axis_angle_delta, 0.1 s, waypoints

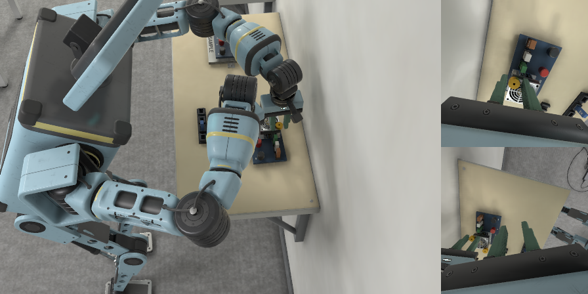R 467 -113 182, 1 0 -100, -89 -45 -1, 29. L 594 22 72, 0 0 -100, -100 -9 0, 28. Base. Camera 386 -881 1272, 2 57 -82, 100 -8 -3

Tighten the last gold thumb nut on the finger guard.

right position: 0.1 0.1 0.0; rotation: -0.35 0.81 -0.48 0.1
left position: 0.0 0.1 0.1; rotation: 0.18 0.09 -0.98 0.1; gripper: 0.0
base: 0.0 0.0 0.0
